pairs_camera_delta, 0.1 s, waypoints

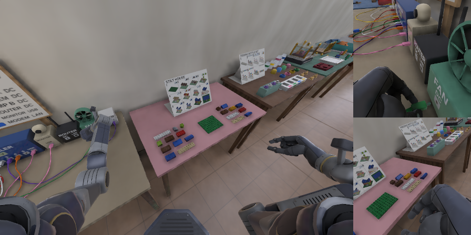R 381 109 468, -56 16 81, 62 -56 54, 9, tips 15 29 124, 15 64 126, 6 43 74, -10 40 66, -21 39 59. L -553 103 773, -32 24 92, 83 -40 39, 2, tips 16 -34 124, 16 -57 125, 7 -45 63, -10 -43 56, -22 -42 52. Base. Head 0 46. Camera 671, 0 -70 -72

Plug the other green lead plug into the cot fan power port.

R: position x=+1 y=+0 z=+0 rotation rx=+0.0 ry=+0.4 rz=+0.1 grip=-1 thumb thumb_x=+0 thumb_y=+0 thumb_z=+0 index index_x=+0 index_y=+0 index_z=+0 middle middle_x=+0 middle_y=+0 middle_z=+0 ring ring_x=+0 ring_y=+0 ring_z=+0 little little_x=+0 little_y=+0 little_z=+0 | L: position x=+0 y=+0 z=+0 rotation rx=+0.0 ry=+0.3 rz=+0.2 grip=-2 thumb thumb_x=+1 thumb_y=-8 thumb_z=-2 index index_x=+1 index_y=+8 index_z=-3 middle middle_x=+0 middle_y=+1 middle_z=+1 ring ring_x=+0 ring_y=+1 ring_z=+0 little little_x=+1 little_y=+1 little_z=+0 | base forward=+0 left=+0 turn_left=+0.0 | head pan=+0.4 tilt=-0.3
